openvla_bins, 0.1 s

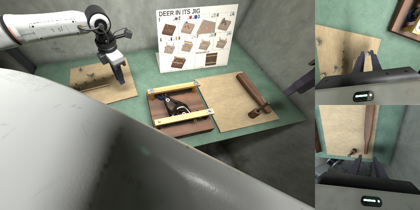R 523 -54 473, 0 52 85, 98 -15 9, 44. L -178 -122 594, 0 51 86, 63 67 -39, 23. Base. Head 28 59. Camera 540, 0 -51 -86

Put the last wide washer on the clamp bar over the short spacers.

128 128 128 128 128 128 88 140 140 116 129 131 135 0 128 128 128 128 128
